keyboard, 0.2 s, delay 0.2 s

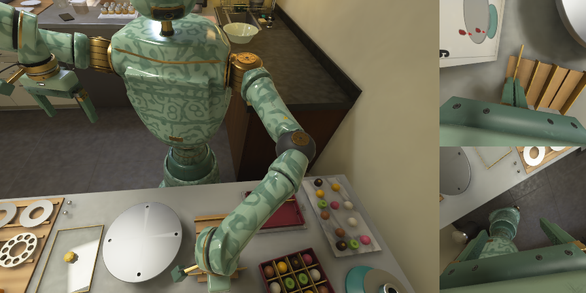R -381 375 428, 1 100 0, -99 1 15, 110. L 17 627 110, 0 100 0, -11 0 99, 2. Base. Camera 659, 3 75 66, 100 -4 0

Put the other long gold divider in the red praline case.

L> d8 r34 w7 j1 x2
